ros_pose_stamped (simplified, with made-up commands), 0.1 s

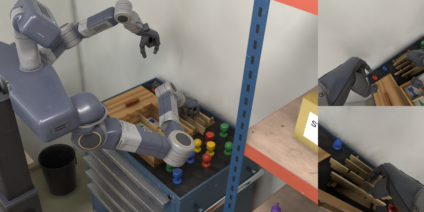R 630 -83 52, 12 0 -99, 99 0 12, 13, tips 15 33 124, 23 61 126, 7 60 125, -10 40 66, -21 39 60. L 579 106 297, 0 0 -100, -100 0 0, 24, tips 15 -20 124, 15 -74 125, 6 -43 74, -10 -40 66, -22 -39 60. Base. Camera -350 -1043 1090, 53 62 -58, 76 -65 0
right_pose: {position: {x: 0.6301, y: -0.0826, z: 0.0523}, orientation: {x: 0.707, y: 0.704, z: 0.042, w: 0.042}}
right_gripper: {position: 0.0126}
right_thumb: {thumb_x: 0.0151, thumb_y: 0.0328, thumb_z: 0.1244}
right_index: {index_x: 0.0233, index_y: 0.0607, index_z: 0.1255}
right_middle: {middle_x: 0.0066, middle_y: 0.0602, middle_z: 0.1255}
right_ring: {ring_x: -0.0099, ring_y: 0.0403, ring_z: 0.0659}
right_little: {little_x: -0.0214, little_y: 0.0389, little_z: 0.0597}
left_pose: {position: {x: 0.5794, y: 0.1063, z: 0.2973}, orientation: {x: 0.707, y: -0.707, z: -0.001, w: 0.000}}
left_gripper: {position: 0.0240}
left_thumb: {thumb_x: 0.0147, thumb_y: -0.0198, thumb_z: 0.1241}
left_index: {index_x: 0.0153, index_y: -0.0741, index_z: 0.1251}
left_middle: {middle_x: 0.0064, middle_y: -0.0434, middle_z: 0.0741}
left_ring: {ring_x: -0.0099, ring_y: -0.0402, ring_z: 0.0659}
left_little: {little_x: -0.0216, little_y: -0.0393, little_z: 0.0596}
base: {forward: 0.0000, left: 0.0000, turn_left: 0.000}

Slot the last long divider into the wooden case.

right_pose: {position: {x: 0.6297, y: -0.0821, z: 0.0519}, orientation: {x: 0.707, y: 0.705, z: 0.042, w: 0.042}}
right_gripper: {position: 0.0107}
right_thumb: {thumb_x: 0.0151, thumb_y: 0.0352, thumb_z: 0.1244}
right_index: {index_x: 0.0233, index_y: 0.0582, index_z: 0.1255}
right_middle: {middle_x: 0.0066, middle_y: 0.0576, middle_z: 0.1255}
right_ring: {ring_x: -0.0100, ring_y: 0.0404, ring_z: 0.0652}
right_little: {little_x: -0.0209, little_y: 0.0394, little_z: 0.0597}
left_pose: {position: {x: 0.5792, y: 0.1064, z: 0.2974}, orientation: {x: 0.707, y: -0.707, z: -0.002, w: 0.000}}
left_gripper: {position: 0.0244}
left_thumb: {thumb_x: 0.0147, thumb_y: -0.0193, thumb_z: 0.1246}
left_index: {index_x: 0.0153, index_y: -0.0743, index_z: 0.1252}
left_middle: {middle_x: 0.0061, middle_y: -0.0435, middle_z: 0.0734}
left_ring: {ring_x: -0.0099, ring_y: -0.0402, ring_z: 0.0660}
left_little: {little_x: -0.0214, little_y: -0.0393, little_z: 0.0597}
base: {forward: -0.0001, left: 0.0002, turn_left: 0.000}
